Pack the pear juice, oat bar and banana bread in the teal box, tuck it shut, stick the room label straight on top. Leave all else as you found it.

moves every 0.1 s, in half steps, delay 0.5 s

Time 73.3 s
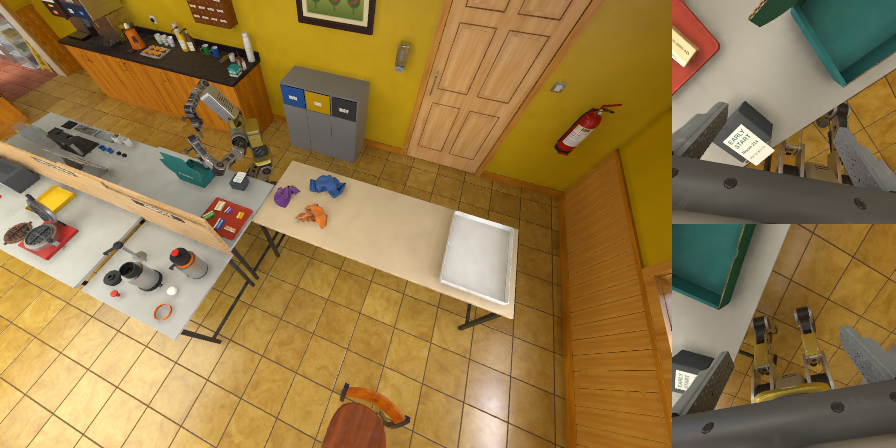C559 R218855682500600500472500596110e228797753 L239867612500600500472500596110e288835565

hold
hold
hold
L501520461499496502460
L500538424498492504460
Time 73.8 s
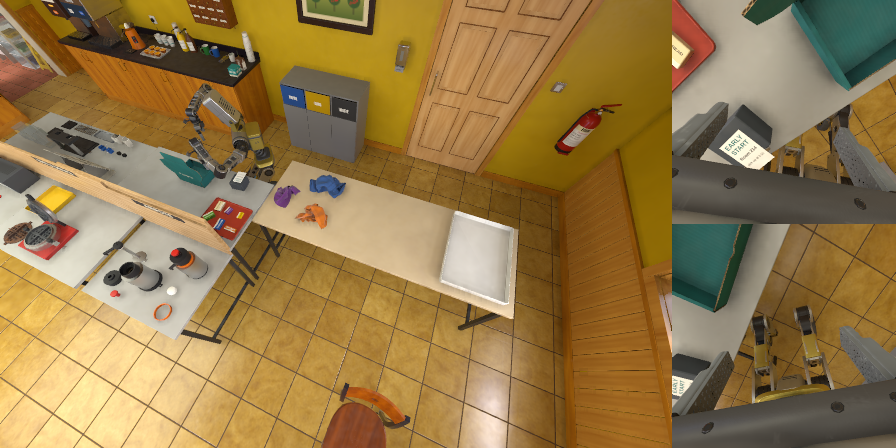C559 R218860682500600500472500596110e229805753 L239872612500600500472500596110e288843565

L500546409498490504464
L500546409498490504500
L501546411498490504500
L501544411497490503500
L500544410497490503500
L500544409497488503500
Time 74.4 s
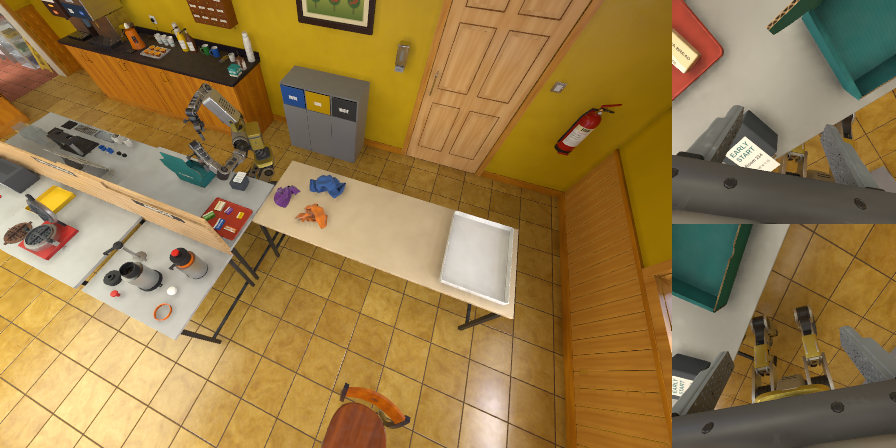C559 R218860682500600500472500596110e228805753 L239876604499600500469500595069e293847563

L500546409498488506500
L500544410498490506500
L500544410497490503500
L500544410497490503500
L501544411498490506500
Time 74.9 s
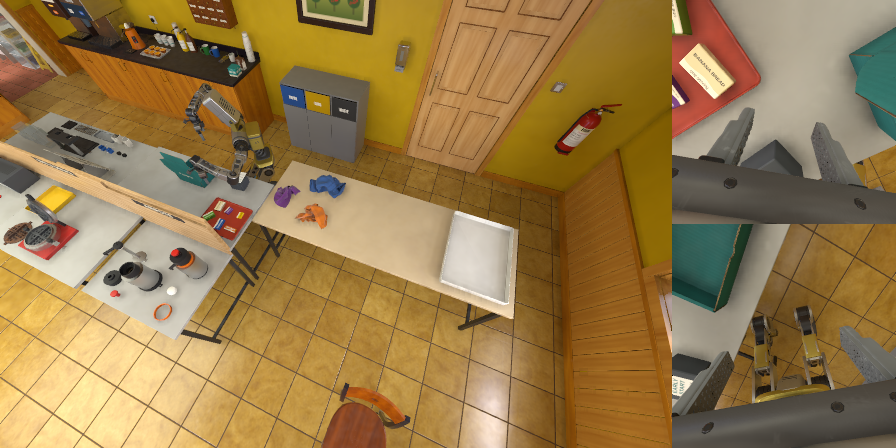C559 R218860682500600500472500596110e228805753 L239889580496600498460500592060e307856561

L501544411498490506500
L500544410498490504500
L497546411497490503500
L499546412496490505500e483498499
L499540417498490506500
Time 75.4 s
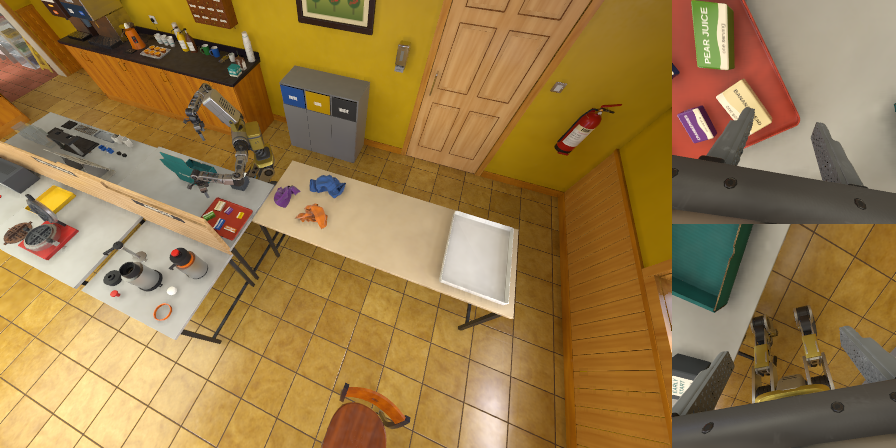C559 R218860682500600500472500596110e228805753 L239901555493600495451501587060e314859561

L499524447
hold
hold
L499498502
L500502500
